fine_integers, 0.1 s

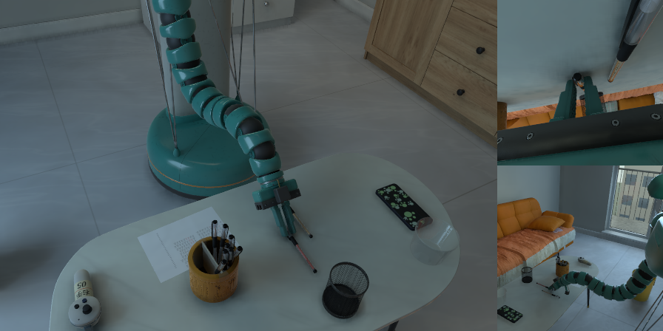R 771 -124 16, 73 0 -68, 0 100 0, 13. Camera 1279 -555 837, -63 37 -68, 47 88 5
77133,-12419,1579,33,23186,18,1324

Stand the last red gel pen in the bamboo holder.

77229,-12576,2023,35,23192,14,897
